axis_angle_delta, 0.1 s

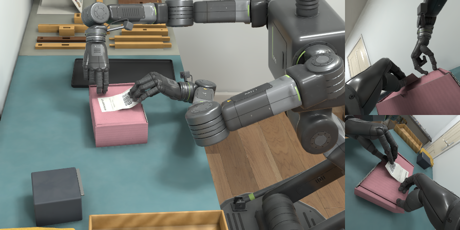R 635 -69 867, 4 0 -100, -6 100 0, 21, tips 15 29 124, 24 65 125, 6 65 125, -10 40 66, -22 39 60. L 538 -1 880, 89 12 -43, -41 -15 -90, 0, tips 15 -42 124, 19 -52 126, 4 -53 125, -12 -49 120, -27 -50 109. Base. Camera 611 1386 1722, -12 -83 -55, -99 10 5

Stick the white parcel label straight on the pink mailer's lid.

right position: 0.0 0.0 -0.3; rotation: -0.80 0.59 -0.09 0.2; gripper: 2.2; thumb: 0.1 0.0 0.0; index: 0.0 0.1 0.0; middle: 0.0 0.0 0.1; ring: 0.0 0.0 0.1; little: 0.0 0.0 0.0
left position: 0.6 0.1 1.1; rotation: -0.12 0.99 0.00 2.4; thumb: 0.1 -1.9 -0.8; index: 0.0 1.6 -0.7; middle: 0.0 0.6 -0.3; ring: 0.0 0.1 0.0; little: 0.0 0.0 0.0
base: 0.0 0.0 0.0
